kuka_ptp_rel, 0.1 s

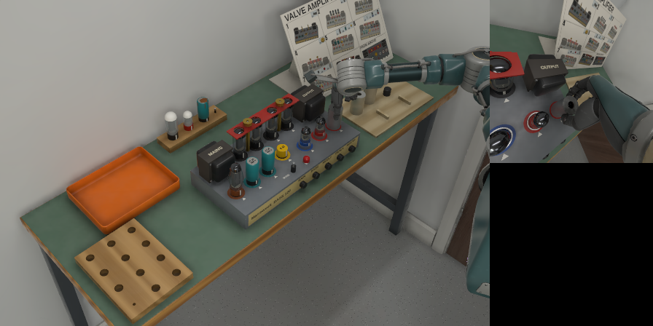R joints 64 78 -69 103 47 -93 101, 488 -483 122, 1 0 -100, 23 -97 0, 34, tips 15 21 125, 24 70 125, 6 69 125, -10 43 56, -22 42 51. Torso joints 672. Base. Camera 267 808 1175, 26 -66 -70, -93 -36 0

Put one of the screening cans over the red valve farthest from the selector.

PTP_REL {A1 -0.20, A2 -0.05, A3 -0.09, A4 -0.24, A5 -0.11, A6 0.34, A7 0.02}
GRIP(18.0)
SET_thumb({thumb_x 1.0, thumb_y 10.0, thumb_z -4.0})
SET_index({index_x -1.0, index_y -5.0, index_z -1.0})
SET_middle({middle_x 0.0, middle_y -4.0, middle_z -2.0})
